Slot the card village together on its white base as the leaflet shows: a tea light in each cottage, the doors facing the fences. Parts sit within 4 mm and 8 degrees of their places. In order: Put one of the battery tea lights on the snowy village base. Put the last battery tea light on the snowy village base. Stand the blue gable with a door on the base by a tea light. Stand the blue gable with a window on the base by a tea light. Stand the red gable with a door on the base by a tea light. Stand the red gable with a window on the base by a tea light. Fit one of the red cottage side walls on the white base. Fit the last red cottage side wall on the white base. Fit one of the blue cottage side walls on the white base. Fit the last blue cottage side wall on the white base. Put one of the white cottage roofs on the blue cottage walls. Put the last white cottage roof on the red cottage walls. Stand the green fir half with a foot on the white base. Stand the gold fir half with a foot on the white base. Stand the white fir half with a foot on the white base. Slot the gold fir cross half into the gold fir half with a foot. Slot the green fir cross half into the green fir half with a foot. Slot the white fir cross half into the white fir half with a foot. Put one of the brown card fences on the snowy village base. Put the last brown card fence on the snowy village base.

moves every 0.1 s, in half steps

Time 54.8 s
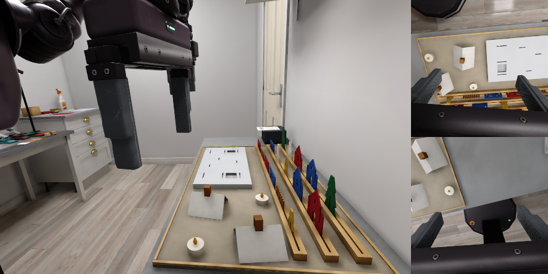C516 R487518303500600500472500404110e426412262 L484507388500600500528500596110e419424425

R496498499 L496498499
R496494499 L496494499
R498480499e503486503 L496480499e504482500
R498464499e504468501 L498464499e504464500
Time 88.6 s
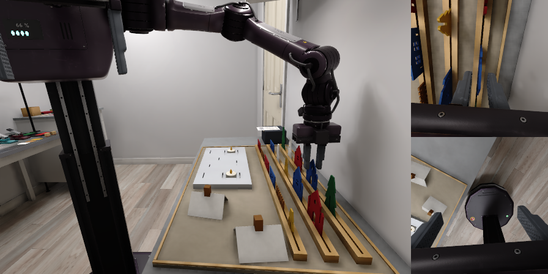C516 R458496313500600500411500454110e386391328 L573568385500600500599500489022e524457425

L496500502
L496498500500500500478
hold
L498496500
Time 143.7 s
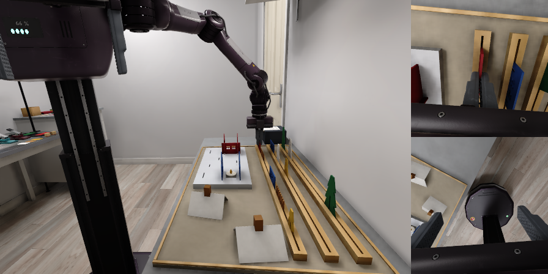C516 R458496313500600500411500454110e387390328 L555576470500600500599500488002e504449466

L496472500
L496444500
L490420502498504500500e464466530
L482406502498514500500e456456532
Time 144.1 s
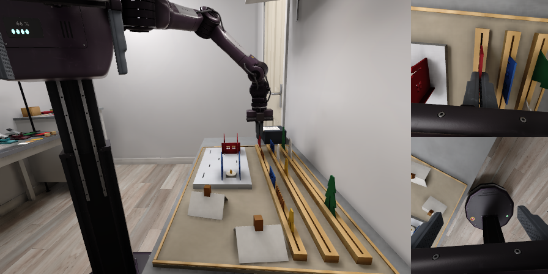C516 R458497313500600500411500454110e386391328 L555566470501600500599499487002e498444470

L472414504500532500500e460450524
L462436504500546500500
L460458504500552500500
L460472504500554502500
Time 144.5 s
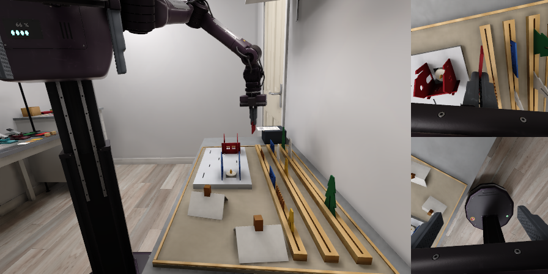C516 R458496313500600500411500454110e386391328 L548551470501600500590499457002e489432475

L460480504500554502500
L460486504500554500500
L460490504498554500500e482476502
L458492504498554500500
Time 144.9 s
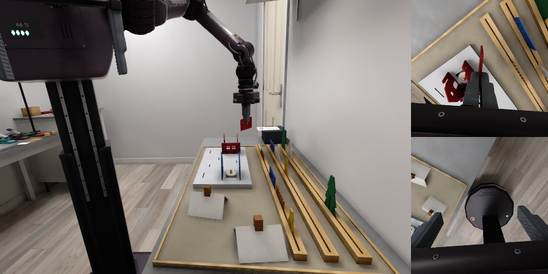C516 R458496313500600500411500454110e386391328 L540548471500600500565500424002e485425475

L458492504500554500500
L460494504500554500500
L460498504498554500500
L460502504498554500500
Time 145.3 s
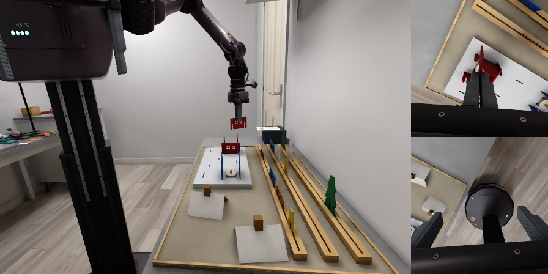C516 R458496313500600500411500454110e386391328 L531547472500600499528499404002e482419474

L460508504500554500500e496488496
L462516504500550498500
L470528504500534498500
L480534504500518500500
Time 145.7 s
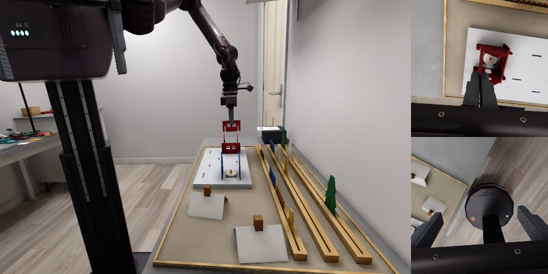C516 R458496313500600500411500454110e386391328 L523551472500600499492499400002e482417473

L490522502500508500500
hold
hold
hold
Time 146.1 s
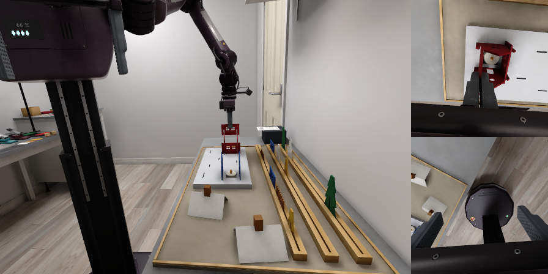C516 R458496313500600500411500454110e386391328 L522554472500600499488499401002e483419473

L498502500
L500506500
L500510500
L498512500
